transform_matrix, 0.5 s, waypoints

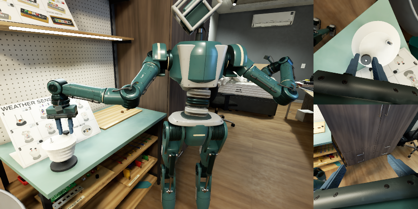R 265 -489 342, 70 48 -53, 66 -72 22, 110. L -191 648 157, 0 1 -100, -15 99 1, 33. Base. Camera -868 270 504, 95 -5 -31, -5 -100 1
right matrix: 0.275 0.661 0.698 0.265 0.502 -0.718 0.483 -0.489 0.820 0.217 -0.529 0.342; gripper: 0.110
left matrix: -0.988 -0.154 0.000 -0.191 -0.154 0.988 0.005 0.648 -0.001 0.005 -1.000 0.157; gripper: 0.033
base: 0.000 0.000 0.000

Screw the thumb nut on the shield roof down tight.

left matrix: -0.889 0.458 0.002 -0.193 0.458 0.889 0.001 0.648 -0.001 0.002 -1.000 0.157; gripper: 0.019
